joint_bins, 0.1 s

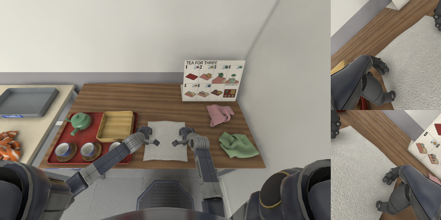R joints 42 -15 -43 93 -2 -46 -8, 412 -110 21, -1 6 -100, 99 13 0, 50, tips 15 14 124, 24 79 125, 7 80 125, -10 40 66, -22 39 60. L joints 78 28 -124 93 -3 -48 50, 416 105 24, 0 -6 -100, -99 12 -1, 50, tips 15 -14 124, 24 -79 125, 6 -80 125, -10 -40 67, -21 -39 59. Torso joints 715. Base. Head 0 54. Camera 105 1 766, 58 0 -81, 0 -100 0

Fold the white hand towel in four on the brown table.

128 128 128 127 128 129 128 135 128 128 128 128 128 128 128 128 128 128 128 128 128 128 128 128 128 128 127 127 129 128 133 128 128 128 128 128 128 128 128 128 128 128 128 128 128 128 128 128 128 128 128 128
